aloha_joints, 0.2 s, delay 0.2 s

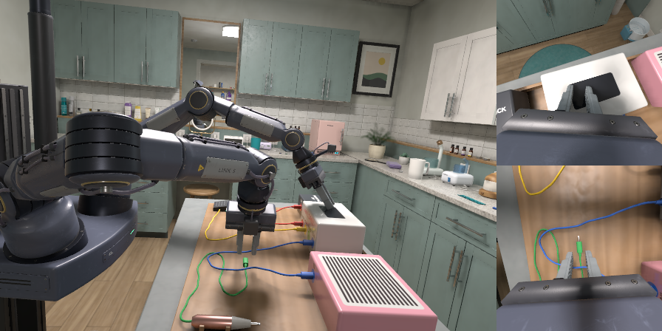R joints 29 59 61 88 -57 70 -49, 520 -108 910, -2 28 -96, 100 5 0, 24. L joints -11 59 -5 50 -10 39 -9, 762 97 979, 55 -19 -81, -33 -94 0, 23. Torso joints 509. Base. Camera 507 -807 1249, 0 98 -19, 100 1 8
[-0.196, 1.031, -0.094, 0.873, -0.175, 0.679, -0.166, 0.21, 0.511, 1.032, 1.064, 1.532, -0.999, 1.223, -0.854, 0.21, 0.509, 0.000, 0.000, 0.000]

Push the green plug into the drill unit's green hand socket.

[-0.193, 1.049, -0.096, 0.865, -0.175, 0.682, -0.166, 0.21, 0.490, 1.088, 1.004, 1.544, -1.050, 1.149, -0.831, 0.21, 0.509, 0.000, 0.000, 0.000]
